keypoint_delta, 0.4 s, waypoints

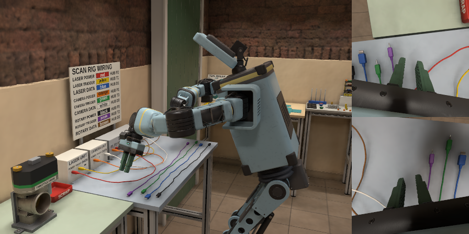R 17 541 1926, 0 91 42, 100 0 -1, 22. L -210 538 1331, -28 91 -31, -75 0 66, 22. Base. Camera 1454, 0 23 97, 100 -1 0

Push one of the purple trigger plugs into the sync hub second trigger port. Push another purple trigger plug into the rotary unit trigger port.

R542522540537500509532500480 L516525473525500467540500493 B500500500
